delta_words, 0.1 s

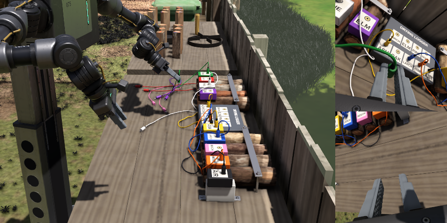R -141 556 1146, 44 85 29, 5 30 -95, 27. L 43 652 1800, 76 64 -10, 13 -31 -94, 13. Base. Camera 1701, 0 42 91, 100 0 0

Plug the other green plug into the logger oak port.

R right 0 L right 6 down 4 near 32 tipaway 12 cw 6 tipright 4 close 13 B500500500
